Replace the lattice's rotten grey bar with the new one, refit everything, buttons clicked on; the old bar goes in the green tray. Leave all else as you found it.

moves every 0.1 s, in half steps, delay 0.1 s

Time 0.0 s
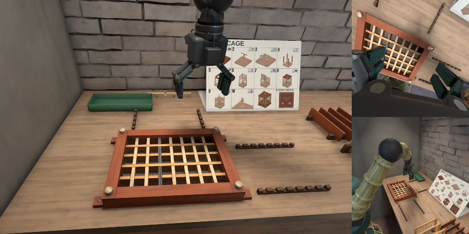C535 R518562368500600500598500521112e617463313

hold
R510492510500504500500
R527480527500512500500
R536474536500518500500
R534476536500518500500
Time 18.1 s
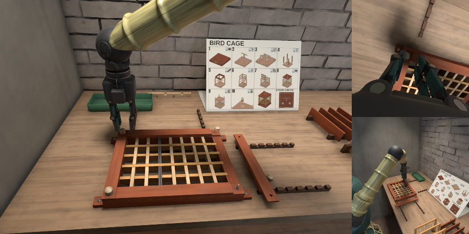C535 R460594373501600499600499508032e560483331

R494534504e488514509
R500522502e496506506
Re500502502
hold
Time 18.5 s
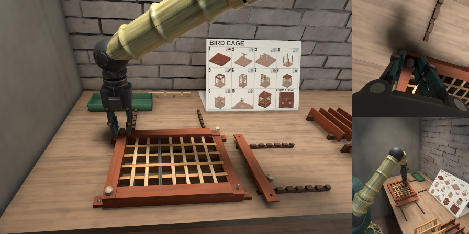C535 R459599374500600500600500508032e558485332

R500498498500500500468
hold
R500500500
hold
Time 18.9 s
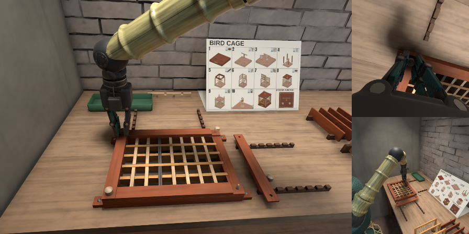C535 R459599374500600500600500508014e558485332

hold
hold
R500486500
R500474502
R494466510
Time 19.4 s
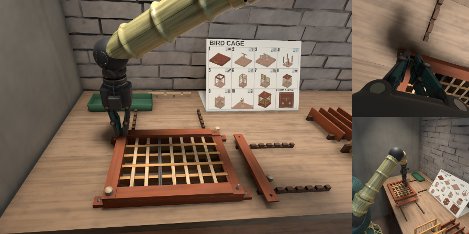C535 R459597374500600499600500508013e558485332

R487472523
R476486541
R470502553e473538523
R474528549e471546529
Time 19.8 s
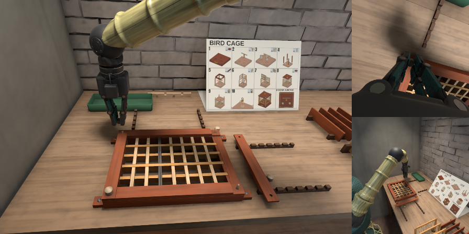C535 R456592380500600499600500508013e556486332

R480550537e475544525
R489564518e479536519
R498564504e485528513
R500548500e492518510
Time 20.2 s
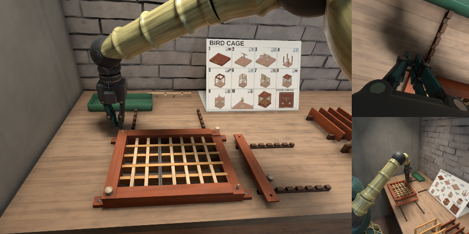C535 R452605387500600499600500508013e550497338

R502530500
R500512500
R500504498
hold
hold
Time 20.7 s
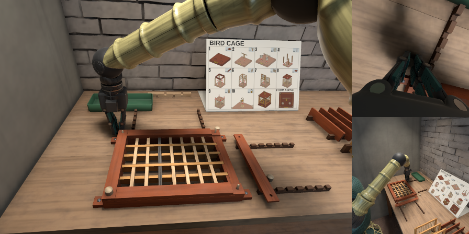C535 R452609387500600500600500508013e549498339

R500502498500500500519
hold
hold
hold
hold
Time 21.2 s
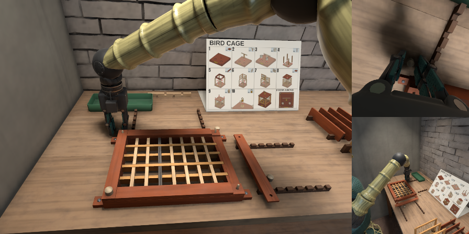C535 R452609387500600500600500508032e549498339

hold
R500484500
R500468500
R500450500
R500444496
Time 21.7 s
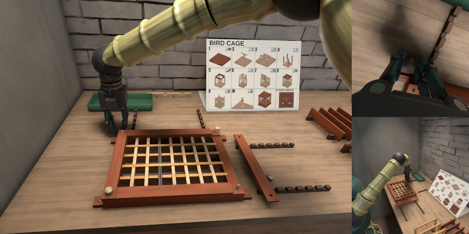C535 R452606387500600500600500508032e550497338

R505450480e515472485
R508460456e519466481
R511476426e519456471
R514492405e518450463
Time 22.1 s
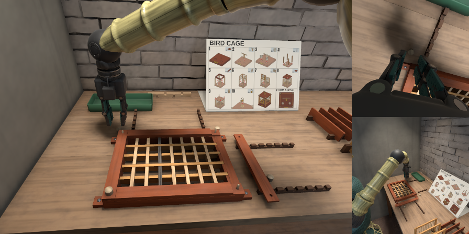C535 R453595380500600500600500508032e554487332

R519500393e516450459
R519500391e514450457
R519498391e512454456
R519498391e510456456
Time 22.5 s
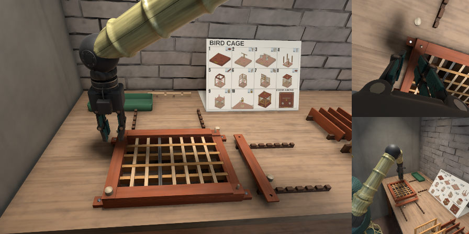C535 R457594357500600501600500508032e557476322

R519500391e508460454
R519500391e506462452
R517500391e504464452
R516500401e502468456
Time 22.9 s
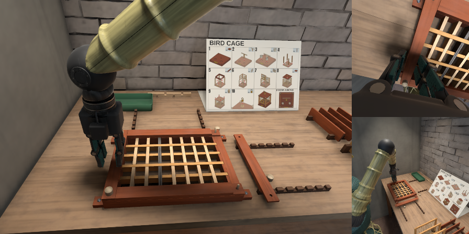C535 R461594336500600501600500508032e559469314

R511508424
R508518452
R503524478
R500520492
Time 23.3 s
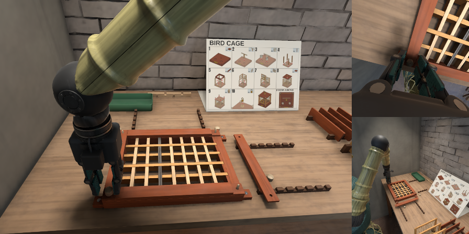C535 R464597319500600500600500508032e557464306

R500510500
R500504500
hold
R500500500500500500468
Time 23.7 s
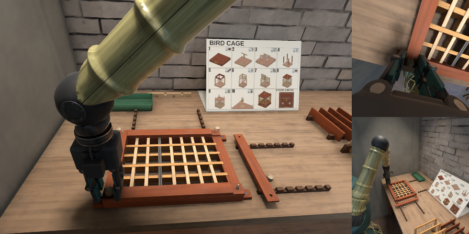C535 R464599319500600500600500508032e556464306

hold
hold
hold
hold
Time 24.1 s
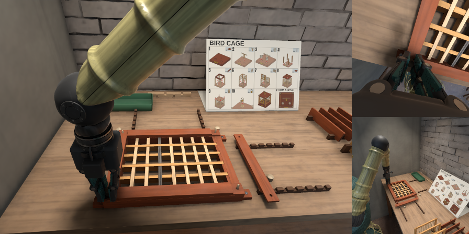C535 R464599319500600500600500508013e556464306

hold
R500486500
R496474500
R482466497
R460472494e486506501
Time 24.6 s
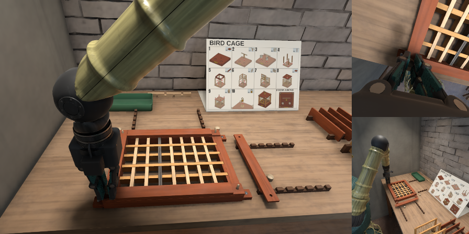C535 R464596319500600500600500508013e557463305

R430486493
R408504494
R406532492e423550519
R420554492500500500500e438570553
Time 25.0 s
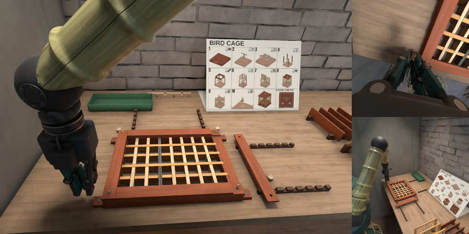C535 R447594317501600500600499508013e544470307

R450566498e457570562
R478564499e476556551
R494548498e490538538
R500528500e499524526
